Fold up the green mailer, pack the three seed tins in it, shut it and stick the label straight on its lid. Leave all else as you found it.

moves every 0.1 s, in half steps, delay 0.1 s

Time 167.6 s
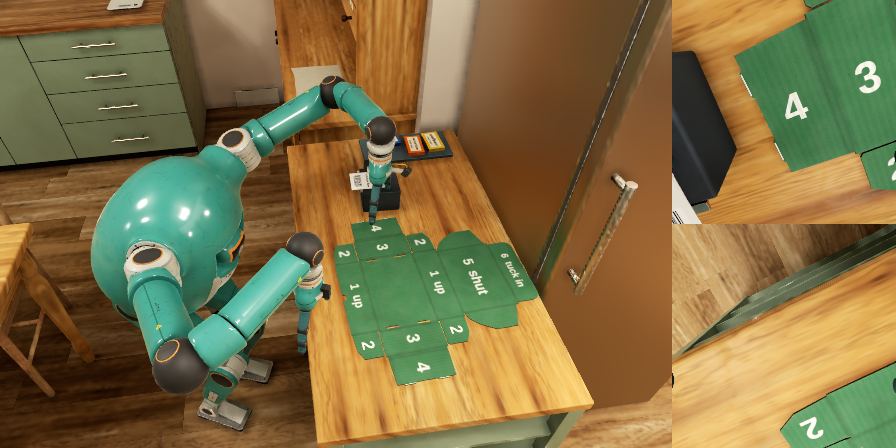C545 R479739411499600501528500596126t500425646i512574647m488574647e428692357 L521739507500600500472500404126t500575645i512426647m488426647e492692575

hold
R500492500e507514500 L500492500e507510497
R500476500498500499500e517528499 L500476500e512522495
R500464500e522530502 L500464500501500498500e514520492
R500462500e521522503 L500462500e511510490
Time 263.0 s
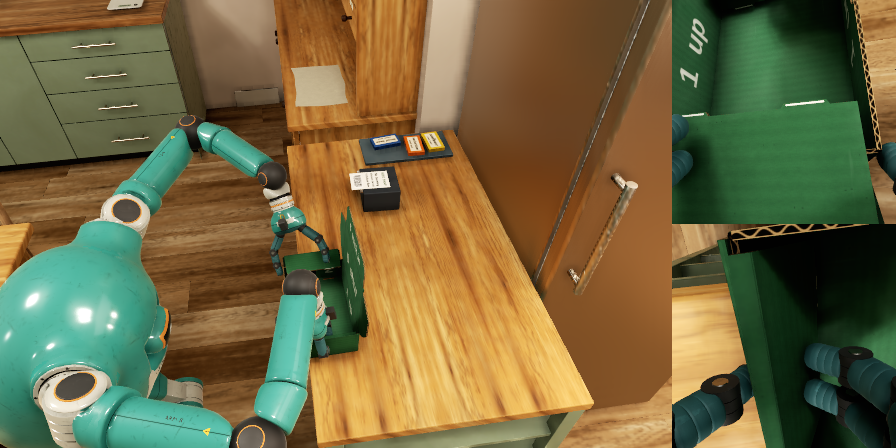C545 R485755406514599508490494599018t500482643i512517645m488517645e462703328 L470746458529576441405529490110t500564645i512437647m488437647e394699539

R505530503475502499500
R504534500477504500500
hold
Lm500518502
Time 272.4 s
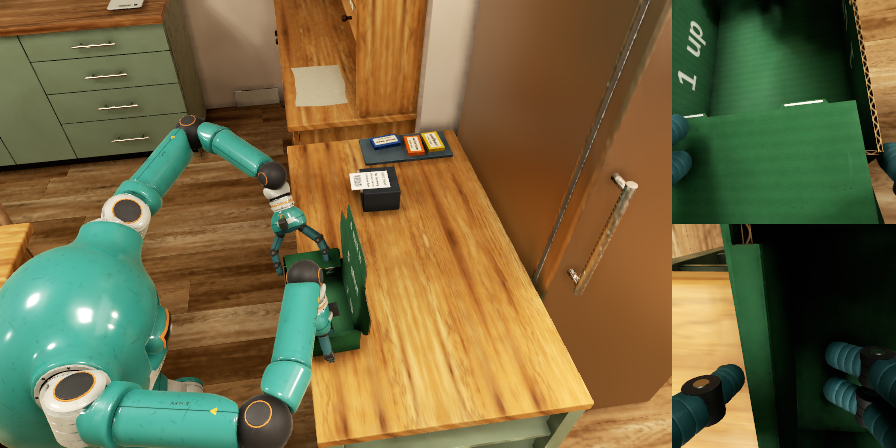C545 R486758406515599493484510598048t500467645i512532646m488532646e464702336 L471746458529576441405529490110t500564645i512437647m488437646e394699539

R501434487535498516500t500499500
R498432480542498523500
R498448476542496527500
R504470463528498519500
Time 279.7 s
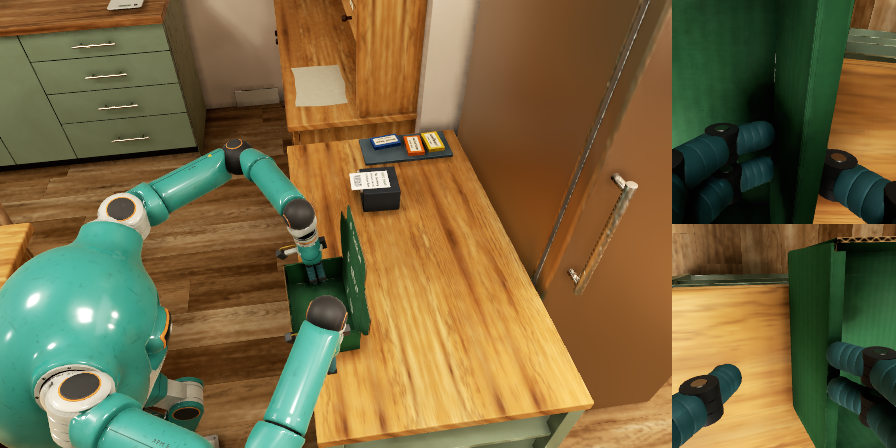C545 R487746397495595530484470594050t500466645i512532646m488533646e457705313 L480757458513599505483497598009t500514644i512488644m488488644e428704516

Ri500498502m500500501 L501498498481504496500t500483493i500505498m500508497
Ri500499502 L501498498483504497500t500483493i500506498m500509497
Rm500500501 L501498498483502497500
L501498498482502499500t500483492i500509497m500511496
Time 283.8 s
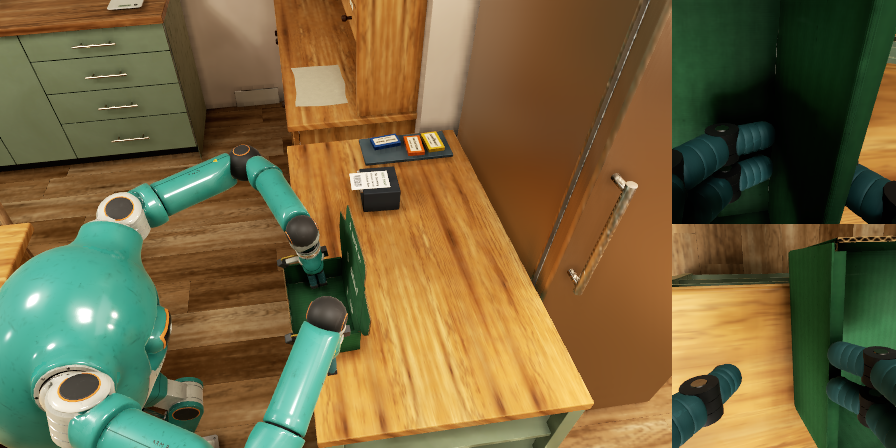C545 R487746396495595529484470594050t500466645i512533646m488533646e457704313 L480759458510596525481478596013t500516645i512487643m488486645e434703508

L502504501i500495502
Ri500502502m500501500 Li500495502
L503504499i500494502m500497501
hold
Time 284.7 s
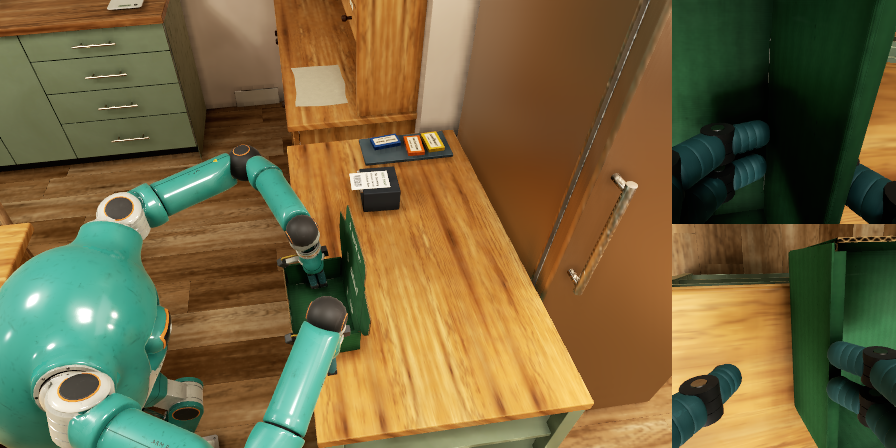C545 R487745396495595529484470594050t500466645i512533647m488533647e457704313 L480759458510596525481478596017t500517645i512484644m488482646e434703508

L482502503475504492500
L479500504471506490500
L480500502473506491500
L482500503473506491500i500503499m500502499
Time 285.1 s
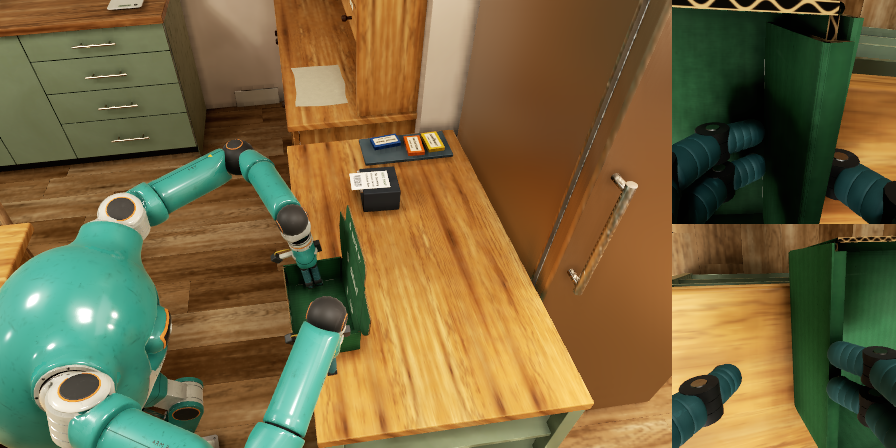C545 R487745396495595530484470594050t500466645i512533647m488533647e457704313 L476758458516598509483494598019t500517645i512480646m488482647e427704517

R500506504m500501500 L482502503472506493500i500507499
R499484506 L480502502472504493500m500503499
R499462525502504497500 L485500502478504494500i500506499
R500448556517510491500i500499499m500499499 Li500505498m500501500
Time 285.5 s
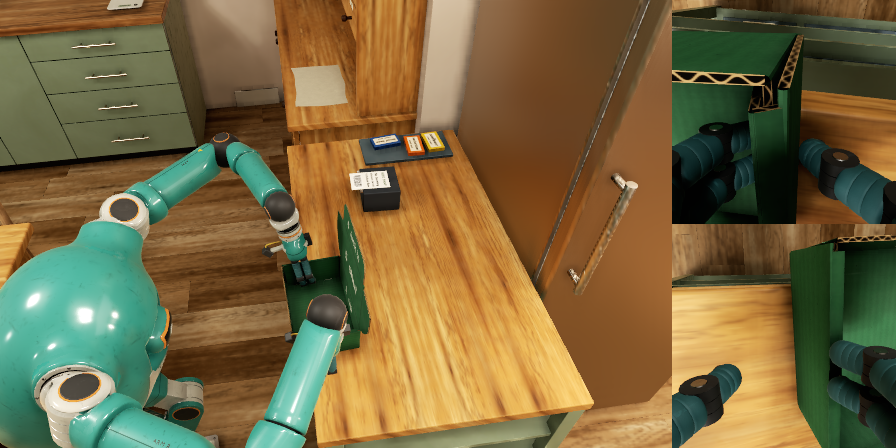C545 R487744396495596528484471594051t500466645i512535648m488534647e457704314 L472758458522597488487515598017t500517645i512483645m488484646e416705527

R495460579528516491500i500498498 L498500499i500505498
R491480593534518494500 Li500505497m500499500
R490500599536516498500e510526522 Lt500499499i500505498
R494516601538514499500e509536524 Li500505498
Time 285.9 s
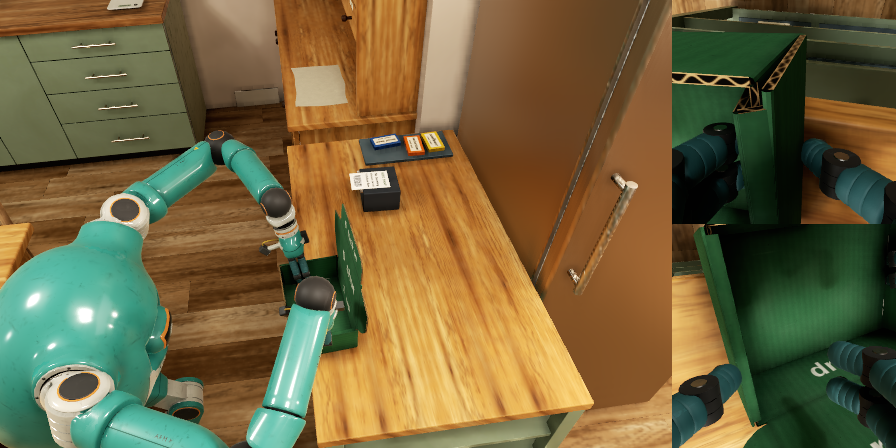C545 R486736412503589545492455589050t500466645i512533647m488533646e459704318 L471758458523596483488520597016t500518646i512485645m488484646e414705529

R497526598538512499500 Li500505498
R500532598537510496500
R500538591534506497500 Lt500498499
R500536579529504499500
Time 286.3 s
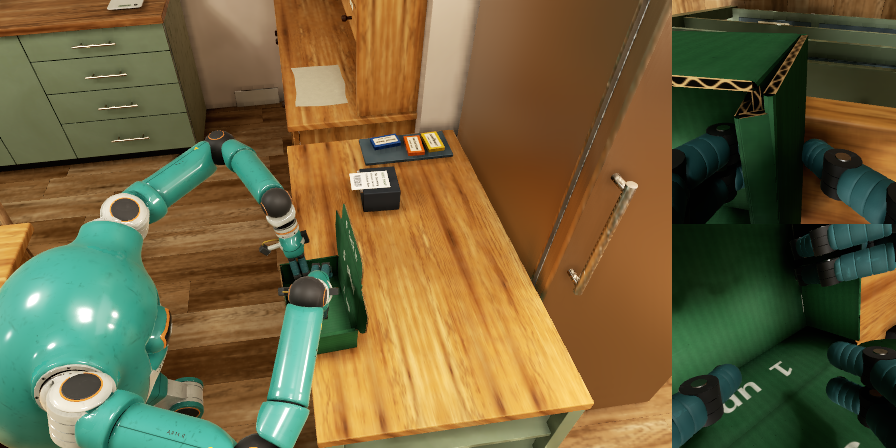C545 R485740435509574567500433574050t500466645i512533646m488533646e461713325 L471758458523596483488520597016t500519645i512487644m488484646e414705529

R501536568523504497500
R501534561518504497500 Lt500498500i500503499
R499526544513502498500
R499514521 Lt500497500
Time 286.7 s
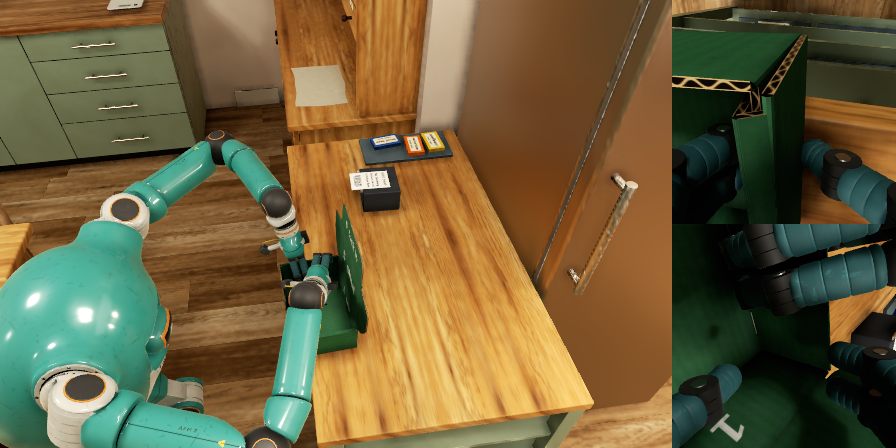C545 R485747451512561578501421561050t500466645i512533646m488533646e461725332 L472758458523596483488520597015t500518645i512488644m488484646e414705529

hold
hold
hold
R500500500
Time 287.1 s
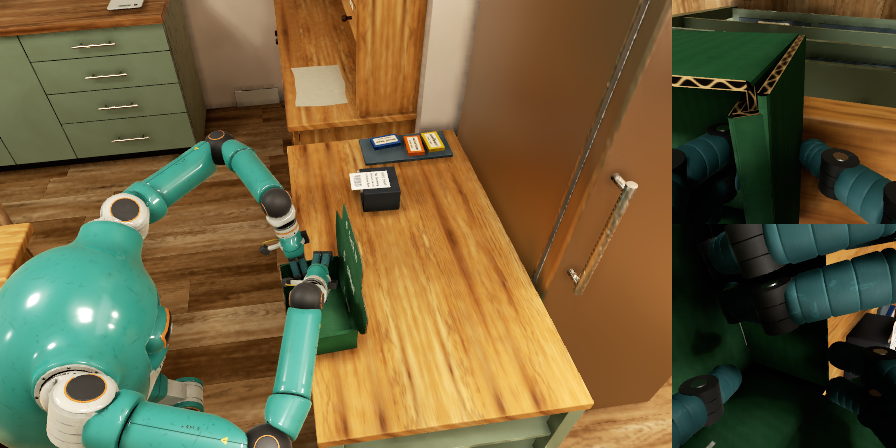C545 R485749453513559580500419559050t500466645i512533646m488533646e461727334 L472758458523596483488520597014t500517645i512488644m488484646e414705529

hold
L497500501i500502499
hold
Li500502500
Lt500499499
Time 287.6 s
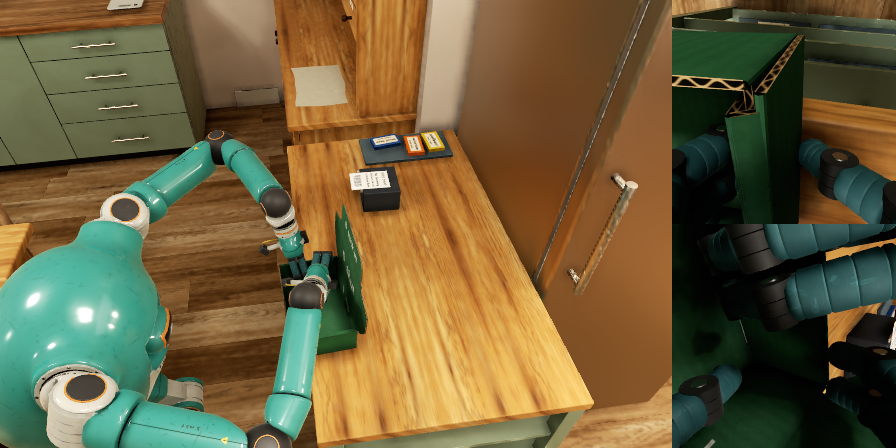C545 R485749453513559580500420559050t500466645i512533646m488533646e461727334 L471758458523596483488520597014t500517645i512487644m488484646e414705529

hold
Lt500500501i500496502m500503501
R499500502 L499500502t500501501i500495502
R500500504 Lm500504501
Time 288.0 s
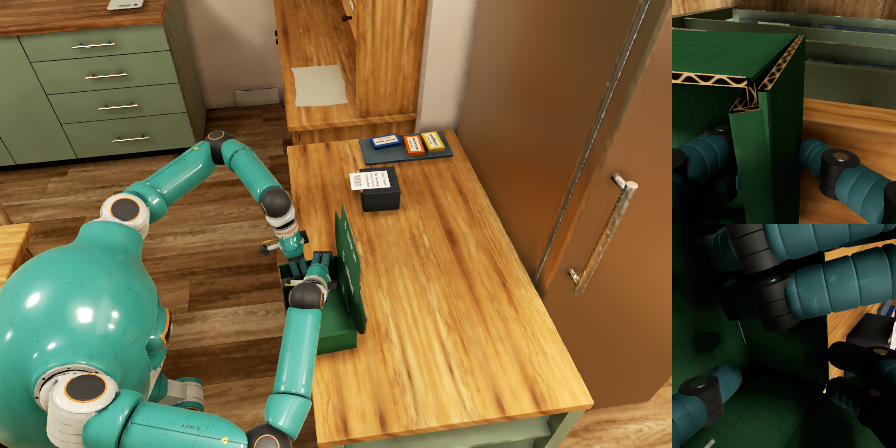C545 R485749453513559580500420559050t500466645i512533646m488533646e461727334 L471758458523596483488520597016t500518646i512485646m488485646e414705529

L500500504t500499500m500501500
R501502503 Lt500495498i500502499m500503498
Lt500492497i500505498m500505497
Lt500491496i500507498m500507497
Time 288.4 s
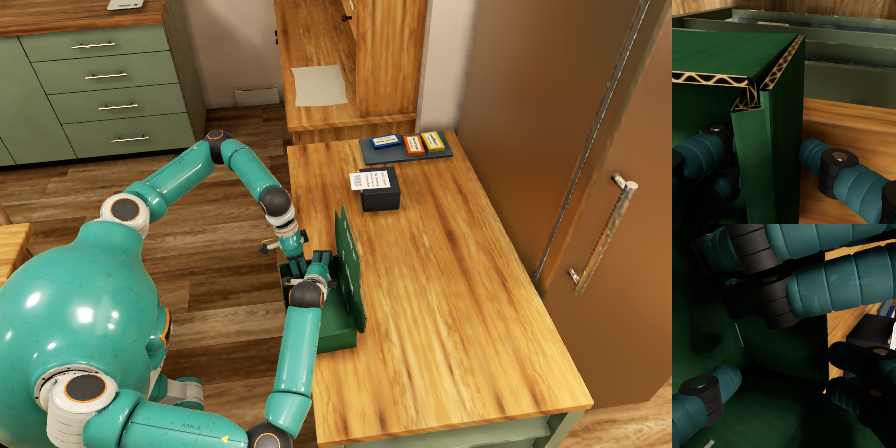C545 R485749454513559580500420559050t500466645i512533646m488533646e461727335 L471758458523596483488520597015t500517645i512483646m488485647e413705529

R500506500 L500500500t500493497i500505499
R500510500
R500512500 Lt500496499i500502500m500504499
R500510500
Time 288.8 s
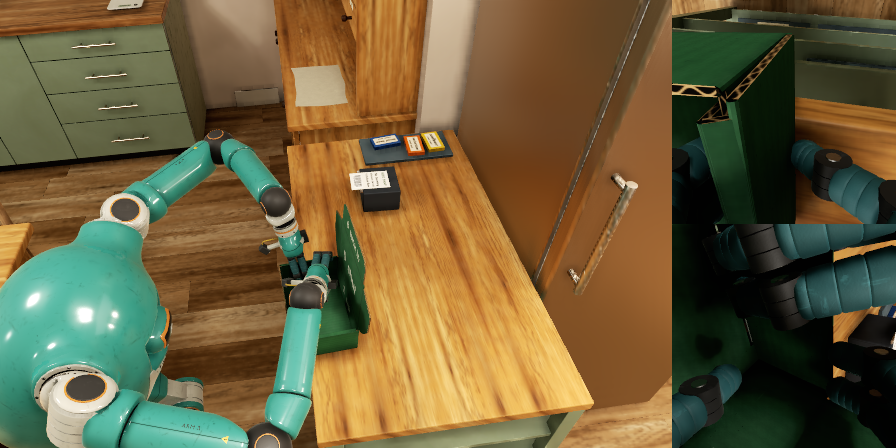C545 R485750454513559580500419559050t500466645i512534646m488533646e461727335 L471758458523596483488520597007t500512644i512488645m488489645e413705529

R500512500 Li500503499
R500512500i500498500 L500500500498500499500t500495499m500504499
Ri500496500
Lt500494498i500503499
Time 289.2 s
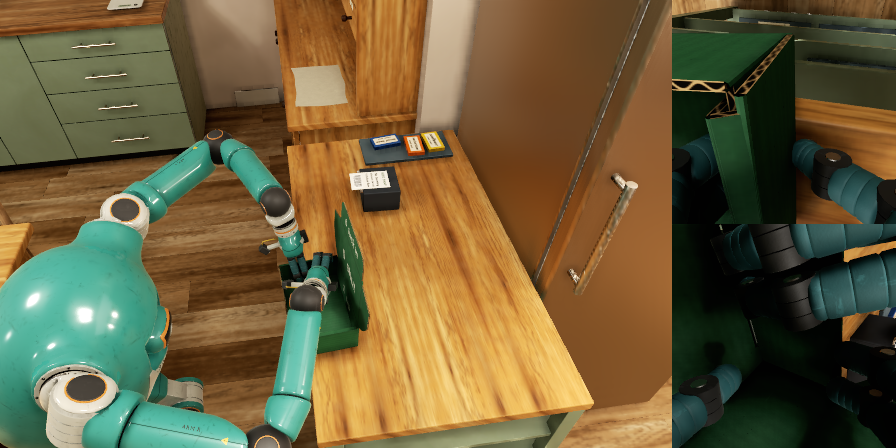C545 R485751454513558580500419559052t500466645i512537646m488533646e461728334 L471758458524596483488520597006t500512644i512488645m488490645e413705529

Ri500493500 L500498500i500504499m500504499
hold
Ri500492500
Ri500491500 Lt500493498m500505499
R500508500i500491500
Ri500490500 L500498500i500504498
Ri500490500 Li500505498m500505498
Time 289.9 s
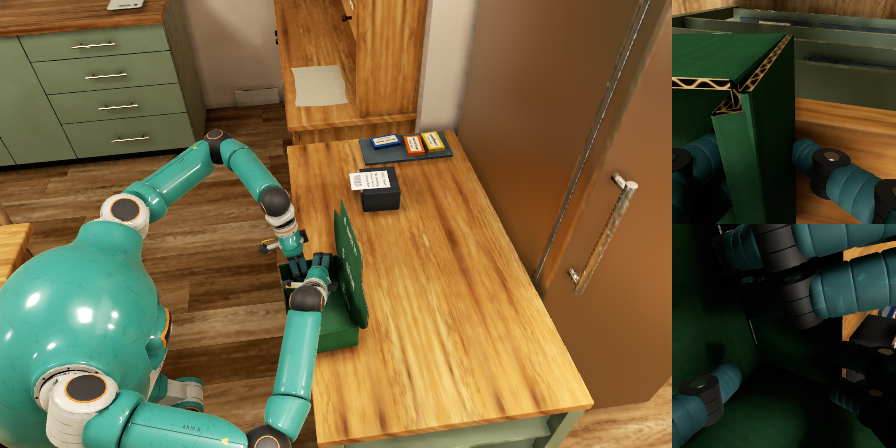C545 R484751454513558580500419558051t500466645i512536647m488533646e461729334 L471758458524596483488521597006t500512645i512488645m488490646e413705530

Ri500489499
Ri500488499
hold
R500502500e503490502
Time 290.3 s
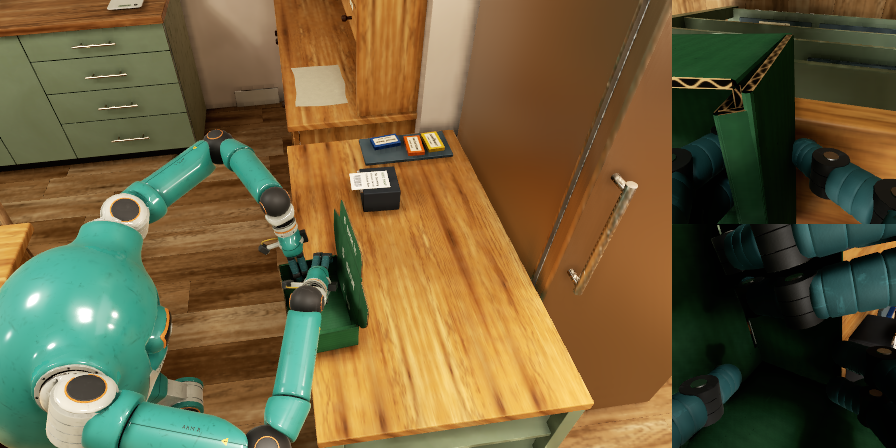C545 R484751454513558581500419558051t500466645i512536647m488533646e461729334 L471758458524596483488520597006t500512645i512489645m488490646e413705530

R500492500i500487498e504486500
R499484502489494498500e509472512
R498482503474486496500
R496484502464480495500
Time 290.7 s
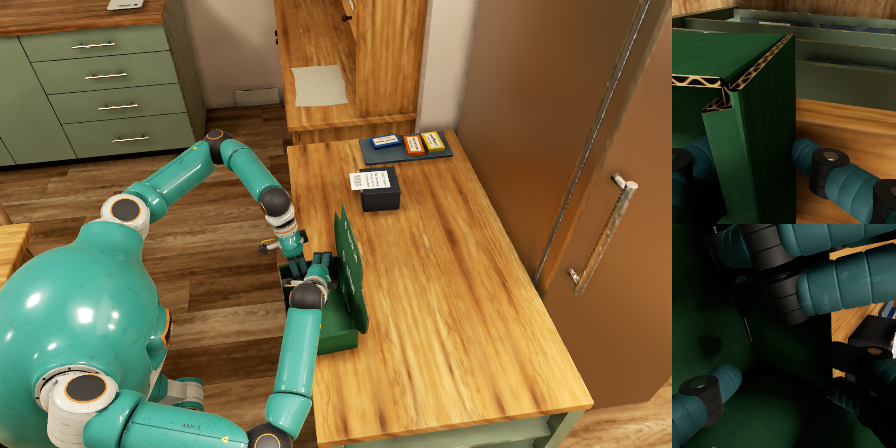C545 R484749454512560579499420561048t500466645i512529647m488533646e462726335 L471758458524596483488521597006t500512645i512488645m488490646e413705530

R495488501459478494500i500497499
R495496501468482495500i500499499
R497508501485492498500i500500499 L502498501
R500516500496498500500i500501500
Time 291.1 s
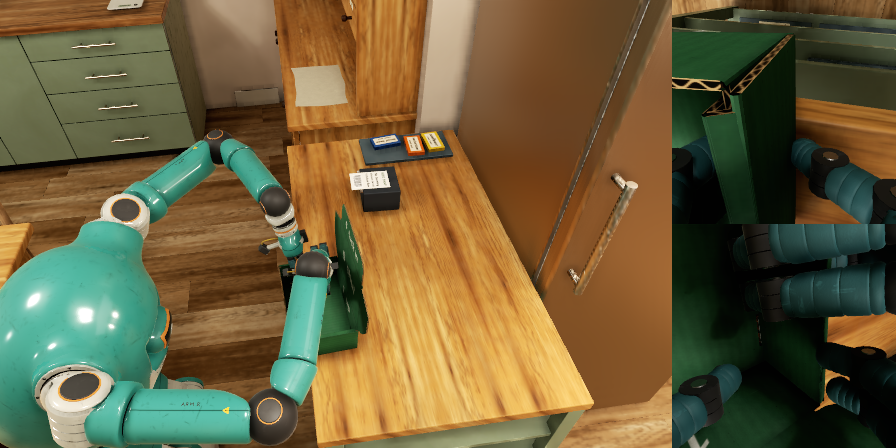C545 R483747454504578562486439578047t500466645i512527646m488533646e464714345 L471758458524596483488520597006t500512645i512488645m488490646e413705530

R501520498i500501500
R500524500i500500501
R500526500
R500524500 L501498498t500492496i500505498
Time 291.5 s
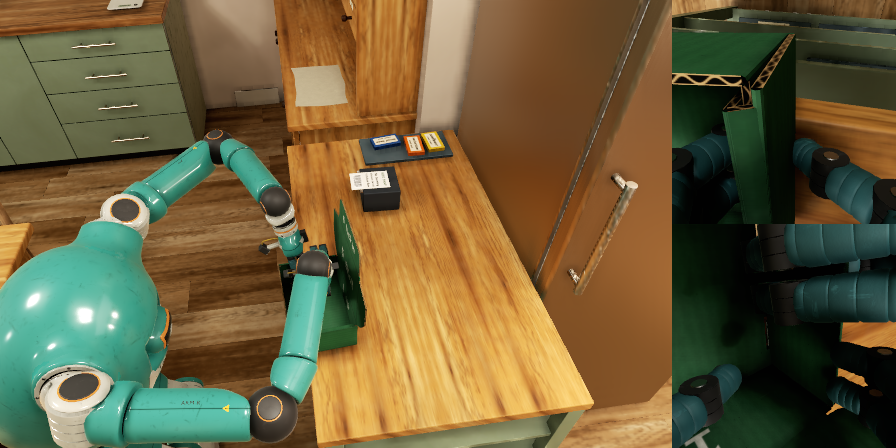C545 R483749454503579562485439578051t500466645i512536646m488533646e464715346 L471758459523596483488520597006t500512646i512489645m488490646e413705530

Ri500489500
Ri500485499
Ri500483499 Lm500503499
Ri500481499
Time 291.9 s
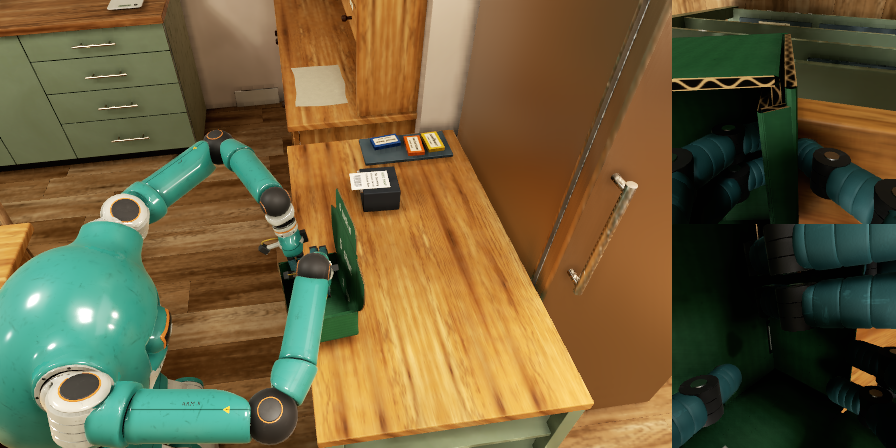C545 R483750454503578562485439578055t500466645i512543647m488533646e464716345 L471758458524596483488521597006t500513645i512489645m488491646e413705530

Ri500479498
R502510497i500478498
R502508497i500476497
R502506497i500476497
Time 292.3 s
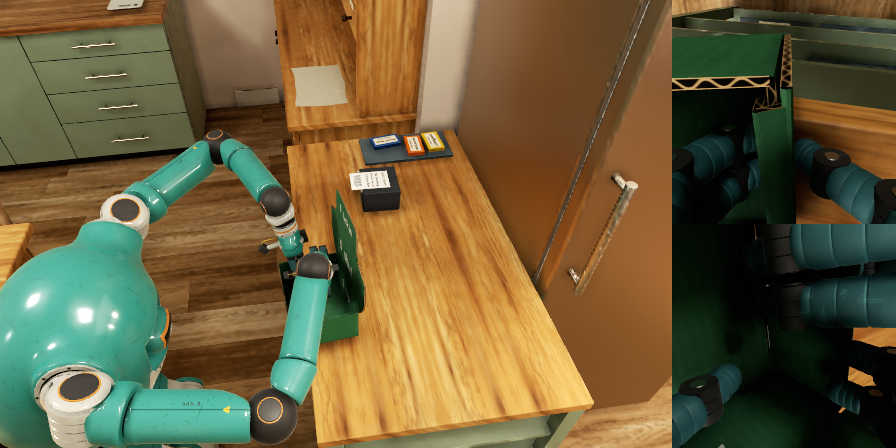C545 R483749454503578563485439577053t500466645i512540647m488533646e464716345 L471758458524596483488521597006t500513645i512489645m488491646e413706530

R500506496i500478497
R500504496i500480497
R500500500
R500494504
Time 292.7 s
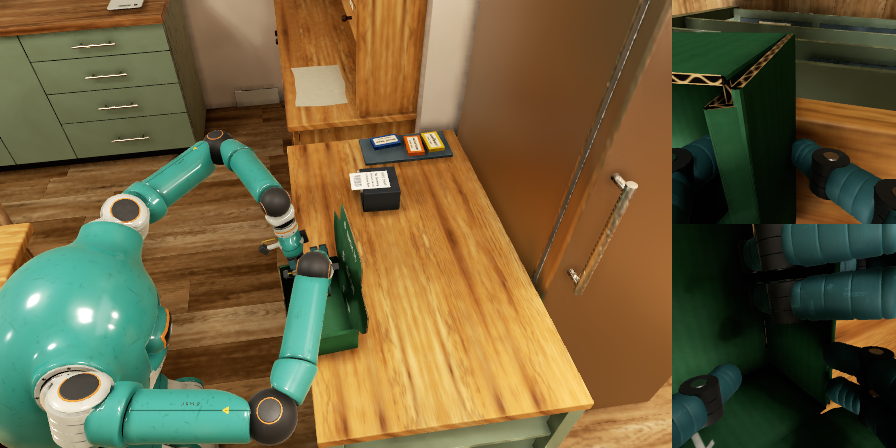C545 R483748453503578562485439578048t500466645i512530646m488533646e464715345 L471758458524596483488521597006t500512645i512489646m488490647e413706530

R500492504i500488498
Ri500491498 Lt500493498i500507497m500506498
Ri500495498
Ri500497499
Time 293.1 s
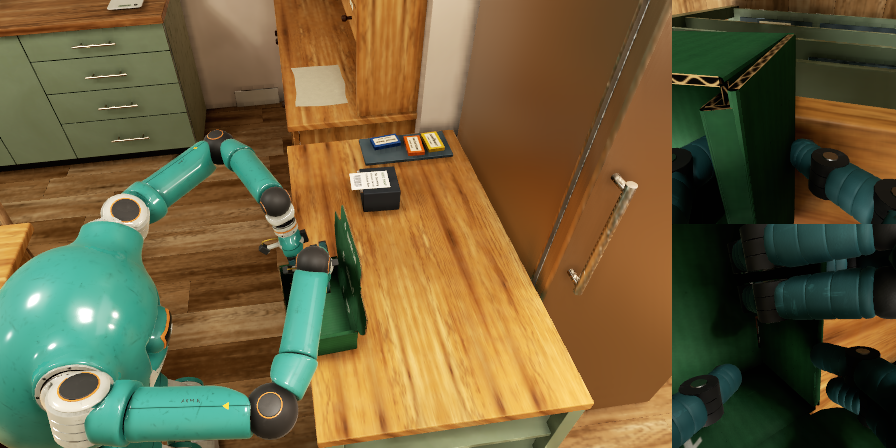C545 R483746454503579561485440579045t500466645i512523646m488533646e464713347 L471758458524596483488521597006t500511645i512488646m488489647e413705530

Ri500499499
R498500499499502502500t500498500i500503500m500502500
R497498498496506502500i500505500
R496496500495508504500i500506500
